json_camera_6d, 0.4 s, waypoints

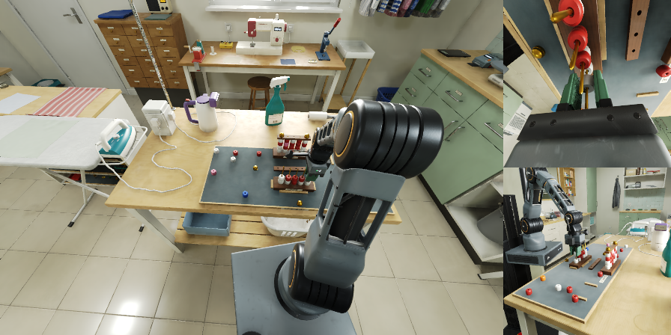R 236 30 724, 0 63 77, 6 -77 63, 23. Base. Camera 672, 0 -63 -77
{"arm": {"position": [0.236, 0.030, 0.724], "rotation": [-0.998, -0.051, 0.039, 0.064, -0.772, 0.633], "gripper": 0.023}, "base": [0.000, 0.000, 0.000]}

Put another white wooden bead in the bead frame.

{"arm": {"position": [0.236, 0.030, 0.724], "rotation": [-0.998, -0.051, 0.039, 0.064, -0.772, 0.632], "gripper": 0.044}, "base": [0.000, 0.000, 0.000]}
